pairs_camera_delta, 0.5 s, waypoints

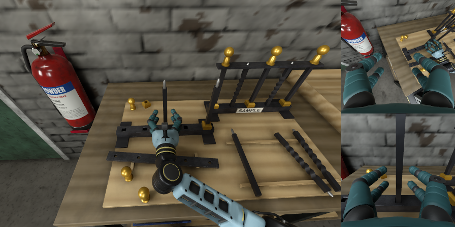R -21 10 557, -5 -71 70, 100 -5 3, 44, tips 19 -30 131, 19 30 131, -19 29 131, -19 -30 131. L -390 -67 307, 36 1 93, 92 17 -36, 64, tips 19 39 131, 19 -41 131, -19 -41 131, -19 41 131. Base. Head -3 46. Camera 548, 0 -69 -72

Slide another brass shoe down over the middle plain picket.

R: position x=+31 y=+28 z=-27 rotation rx=+10.4 ry=-1.1 rz=-26.7 grip=+1 thumb thumb_x=+0 thumb_y=+0 thumb_z=+0 index index_x=+0 index_y=+1 index_z=+0 middle middle_x=+0 middle_y=+1 middle_z=+0 ring ring_x=+0 ring_y=-1 ring_z=+1 | L: position x=+123 y=+70 z=+77 rotation rx=-3.4 ry=+19.0 rz=+5.3 grip=-5 thumb thumb_x=+0 thumb_y=-2 thumb_z=+0 index index_x=+0 index_y=+4 index_z=+0 middle middle_x=+0 middle_y=+4 middle_z=+0 ring ring_x=+0 ring_y=-4 ring_z=+0
